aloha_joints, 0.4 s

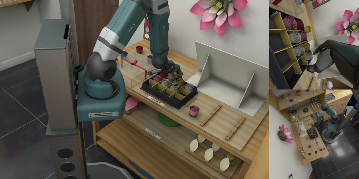R joints -29 31 139 -41 -37, 469 220 112, 45 -16 -88, 52 85 11, 33, tips 15 14 124, 15 80 125, 6 44 74. Torso joints 636. Base. Camera 38 -822 859, 15 79 -59, 99 -15 5
[-0.511, 0.540, 2.423, -0.708, -0.650, 0.34, 0.015, 0.014, 0.124, 0.015, 0.080, 0.125, 0.006, 0.044, 0.074, 0.636, 0.000, 0.000, 0.000]

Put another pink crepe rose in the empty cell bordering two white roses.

[-0.419, 0.526, 2.418, -0.657, -0.403, 0.35, 0.015, 0.014, 0.124, 0.015, 0.080, 0.125, 0.006, 0.044, 0.073, 0.636, 0.000, 0.000, 0.000]
